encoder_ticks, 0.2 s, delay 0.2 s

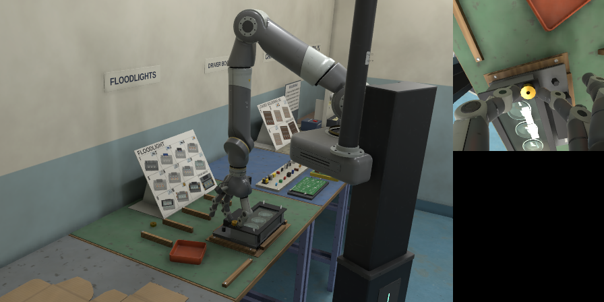R joints -34 53 1 129 18 -3 12, 352 203 104, 0 0 -100, 100 9 0, 27, tips 0 -26 176, 30 94 176, 0 24 178, -30 94 176. Torso joints 989. Base. Camera -789 1114 830, 76 -57 -31, -59 -81 4
1667,2651,2061,3521,2255,2013,2188,27,0,-26,176,30,94,176,0,24,178,-30,94,176,989,0,0,2048

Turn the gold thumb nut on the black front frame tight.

1661,2632,2055,3526,2240,2030,2174,23,0,-21,176,30,125,157,0,20,178,-30,125,157,989,0,0,2048
